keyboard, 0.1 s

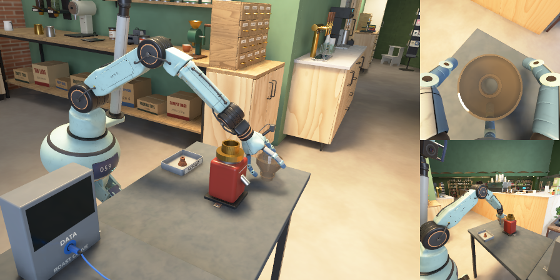R 260 555 1070, 66 75 7, -29 34 -90, 126, tips 0 -71 147, 62 36 146, -61 35 147. Base. Camera 626, 2 40 91, 100 -5 0

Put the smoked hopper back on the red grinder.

> x23 thumb 0 7 0 index -6 -3 0 middle 5 -3 0
